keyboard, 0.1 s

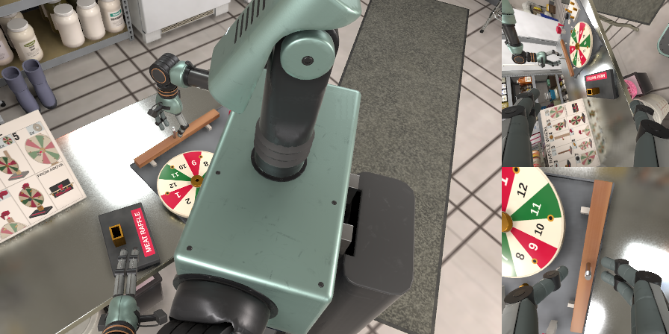R -179 1027 869, 0 100 -8, -84 4 55, 47, tips 0 -34 145, 12 31 147, -12 31 147. L -188 879 303, -7 57 82, 5 82 -57, 126, tips 0 75 145, 12 -74 147, -12 -74 147. Base. Camera 1127, 6 81 58, 100 -8 0

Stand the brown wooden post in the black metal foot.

R> d8 f8 w10 i1 e3 x1
